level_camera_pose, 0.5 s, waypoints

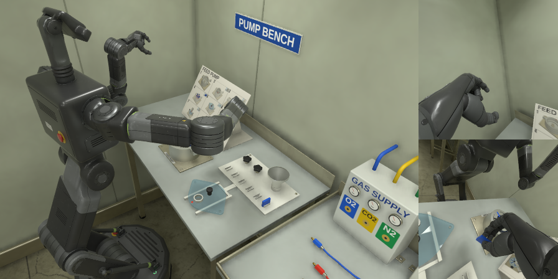R -1 762 996, 0 100 0, -94 0 35, 3, tips 15 38 124, 23 56 125, 6 55 125, -10 42 56, -22 42 51. L -288 481 1408, 52 64 56, 14 59 -80, 34, tips 15 -13 124, 15 -81 126, 6 -43 74, -10 -41 66, -21 -39 60. Base. Camera 910, 0 59 81, 100 0 0
R500690499500600500406500535003t500500500i500500500m500500500r500500500l500500500 L428620602552564556514559420034t500500500i500500500m500500500r500500500l500500500 B500500500

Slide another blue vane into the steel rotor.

R476691518499600500400500503000t501517494i499492497m499491496l501500500 L428620602552564556514559420033r500500499
